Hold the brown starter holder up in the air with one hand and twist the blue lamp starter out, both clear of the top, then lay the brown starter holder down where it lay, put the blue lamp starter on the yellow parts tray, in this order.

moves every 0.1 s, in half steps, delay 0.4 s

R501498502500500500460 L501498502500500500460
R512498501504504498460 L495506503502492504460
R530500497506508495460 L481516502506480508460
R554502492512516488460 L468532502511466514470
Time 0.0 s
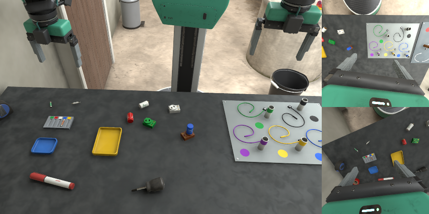C545 R426599400500600501597500478110e386555484 L578582386500600499598500478110e661541429

R574504488516522483472 L453544500517452521500
R587504487520526481500 L446552499518444524500
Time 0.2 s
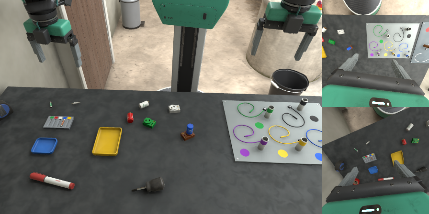C545 R427599400501600502597500477089e387555483 L577583386499600500598501480080e661541429

R591504487522528481500 L445554500518440524500e497526488
R590504490522528481500 L445552500518440524500e497526490
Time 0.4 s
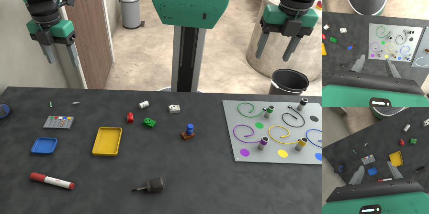C545 R432599399505600506596497472050e388555479 L574586386494600503599506492050e660542428

R590504490522526481500 L445552500519440526500e501530493
R590504488519526480500 L446554499519440526500
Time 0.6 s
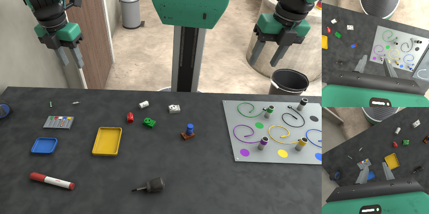C545 R441600398512599512592493462042e392556474 L568591386484598508598514512050e659546426

R591504485519528480500e536516456 L447554497518440527500
R589504486522528481500e536512460 L447554497517440525500
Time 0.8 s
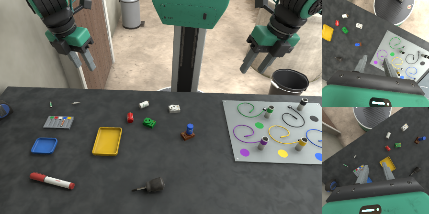C545 R451601396520596518587491452042e396557468 L562597386474596511592521535050e659548425

R589504486522528481500 L449556496518440524500
R589504486519528480500 L450556493519440526500
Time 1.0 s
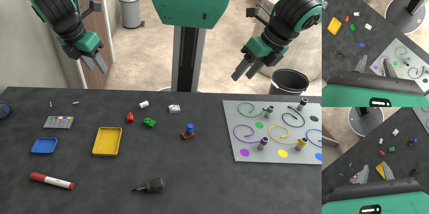C545 R460601394529593523582489444042e399559463 L557603385463592511580525555050e659551425

R590504488519526480500 L452556492518440527500
R590504488521526479500 L455558490517440525500e494522492
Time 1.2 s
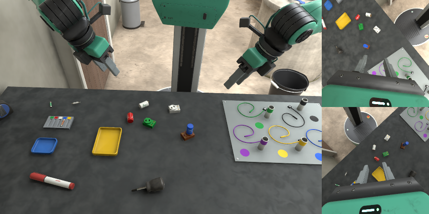C545 R469602393538589527575488434042e403560459 L551609385453588508563528572050e660555424

R590506488521528479500 L458558491518440524500e490514489
R585506488519528480500 L462558490518440524500e484512485
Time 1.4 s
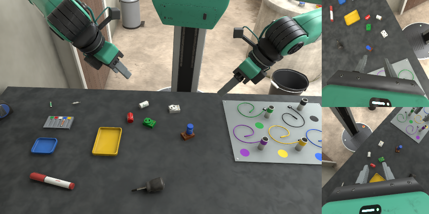C545 R479603391547584529567488426042e406562456 L546615384444583503543526586050e660558424

R582508489518526482500 L466558490516442523500e481528483
R576508492518524482500 L471552490515448522500e489556487
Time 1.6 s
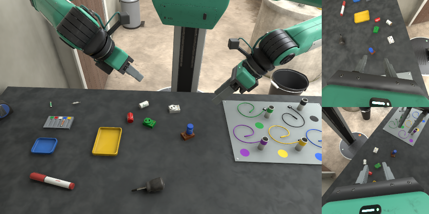C545 R489603389555578530559490420042e410565452 L541621383437577495521523595050e660561423

R569508496515522484500 L477548493512454521500
R555512500514518487500 L484542494511460517500
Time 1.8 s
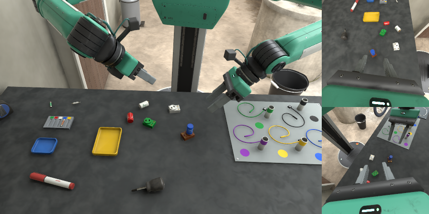C545 R498604388564571530549492413042e412569450 L537628381432572487499517599050e658562422

R538506501509512491500 L490528494509470514500
R521506503505508493500 L494518496506480508500
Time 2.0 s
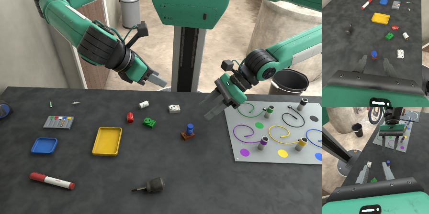C545 R506605386570565528541495409042e415571448 L534633380430568478479510597050e657567421

R511502504 L497508499
R502500504
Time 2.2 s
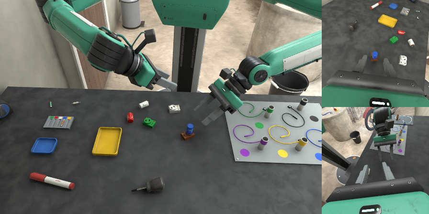C545 R512606386575560527535498406042e416574447 L532638379430565471464504593050e657575421

L499498503498500501500
hold
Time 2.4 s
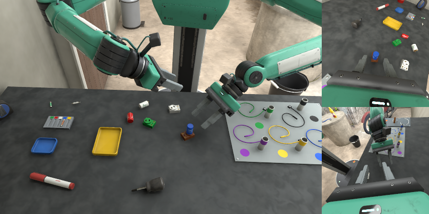C545 R515607386577558526532500405042e417576447 L531640378430563467457500590050e657580421

hold
hold
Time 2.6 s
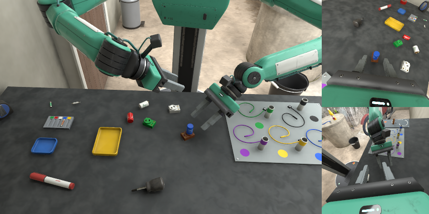C545 R516607386578557525531500405042e417577447 L531641378430563466456500590050e657581421

hold
R497498504 L497496504
